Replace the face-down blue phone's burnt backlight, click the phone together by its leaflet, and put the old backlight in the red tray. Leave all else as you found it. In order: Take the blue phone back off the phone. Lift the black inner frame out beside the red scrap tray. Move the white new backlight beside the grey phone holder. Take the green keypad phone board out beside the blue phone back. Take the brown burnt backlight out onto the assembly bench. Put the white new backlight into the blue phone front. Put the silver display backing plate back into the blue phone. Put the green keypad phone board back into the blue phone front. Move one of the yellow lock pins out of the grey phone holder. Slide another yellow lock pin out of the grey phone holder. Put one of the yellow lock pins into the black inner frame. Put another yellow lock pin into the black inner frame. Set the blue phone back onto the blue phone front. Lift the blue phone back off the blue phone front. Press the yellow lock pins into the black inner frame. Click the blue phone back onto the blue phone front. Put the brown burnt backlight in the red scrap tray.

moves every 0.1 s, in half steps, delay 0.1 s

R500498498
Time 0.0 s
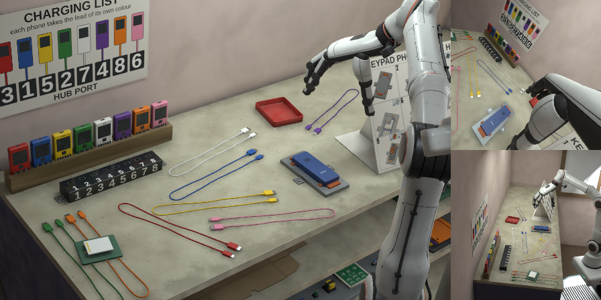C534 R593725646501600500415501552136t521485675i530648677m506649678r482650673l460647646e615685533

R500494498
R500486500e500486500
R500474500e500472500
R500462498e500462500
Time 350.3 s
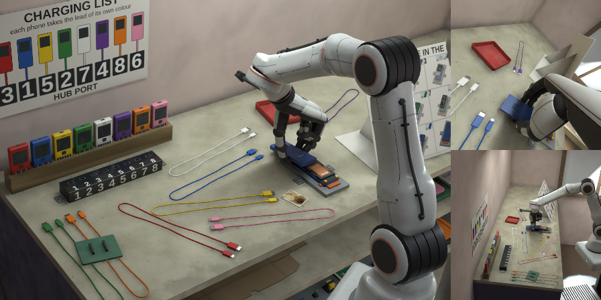C534 R571771655503600491578503562046t521535677i534602678m509602676r486561580l468559572e593656558

hold
hold
hold
hold
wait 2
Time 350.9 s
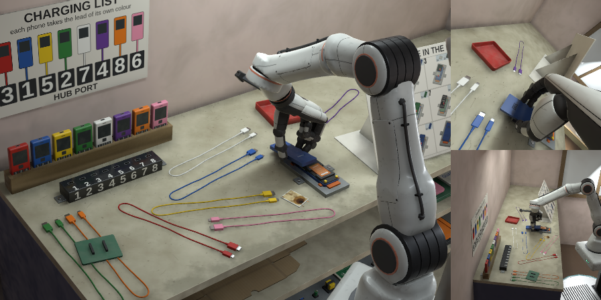C534 R571771655503600491578503563046t521535677i534602678m509602676r486561580l468559572e593656558

hold
hold
hold
hold
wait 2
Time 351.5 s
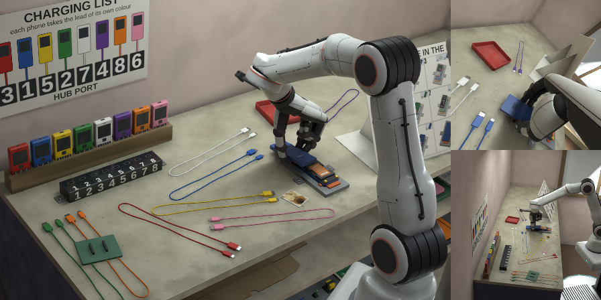C534 R571771655503600491578503563046t521535677i534602678m509602676r486561580l468559572e593656558

hold
hold
hold
hold
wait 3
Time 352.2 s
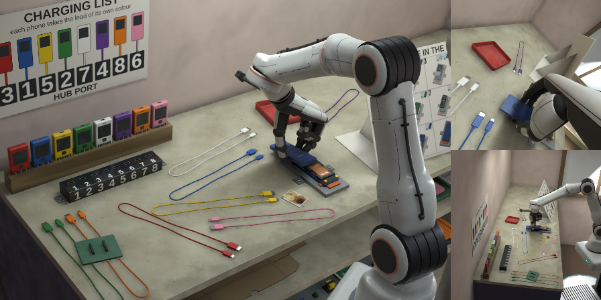C534 R571771655503600491578503563046t521535677i534602678m509602676r486561580l468559572e593656558

hold
hold
Rm499482495
hold
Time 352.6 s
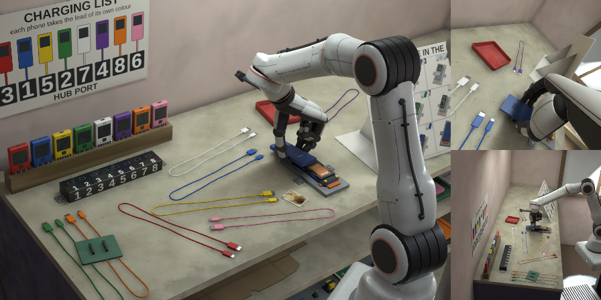C534 R571771655503600491578503563046t521535677i534602678m509602676r486561580l468559572e593656558

hold
R502502494
R502496496
R502488496
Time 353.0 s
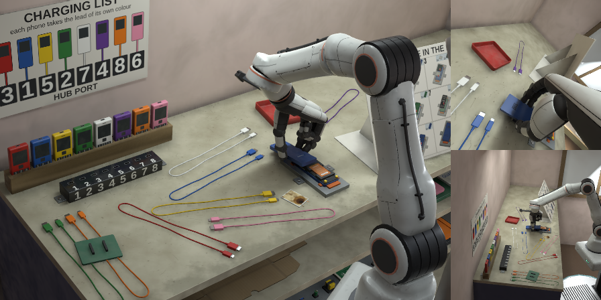C534 R571771655503600491578503562046t521535677i534602678m509602677r486561580l468559572e593656558

R502482498
R502480500500500502500
R504484498
R513490483502500502500
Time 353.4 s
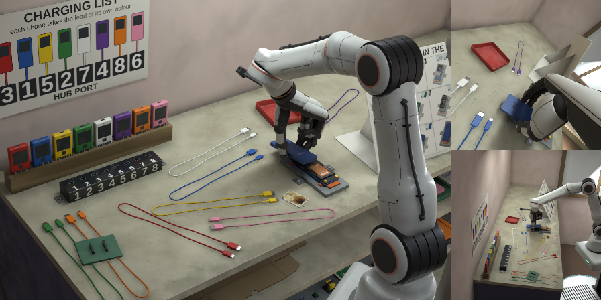C534 R571768654502600490578504562046t521536677i534602678m509602677r486561579l469559572e594655556

R526498466504500502500m499480493
R538500449506502504500
R550498438508502503500
R555498430508500503500
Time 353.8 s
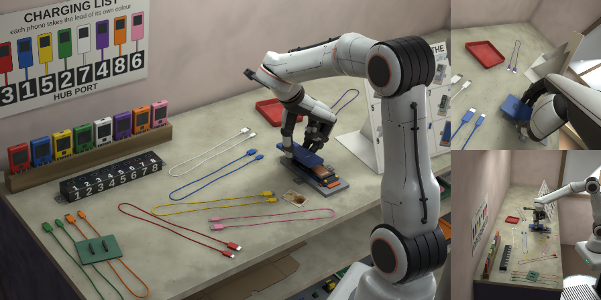C534 R576767648500600493578504562046t521535677i534602678m509602677r486561579l469559572e598651549

R555498428508500503500
R553500430508502503500
R548500438506502504500
R537500453504502502500
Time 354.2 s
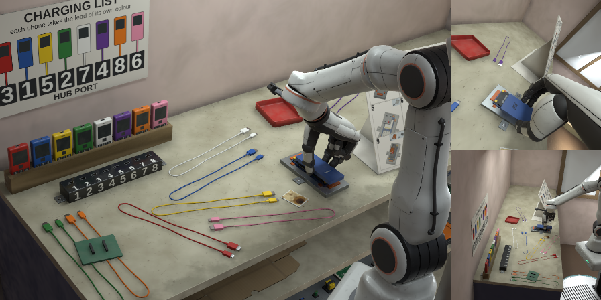C534 R587767633496600501578502562046t521535677i534602678m509602677r486561579l469559572e609646532

R524500470
R513500485500500498500
hold
hold
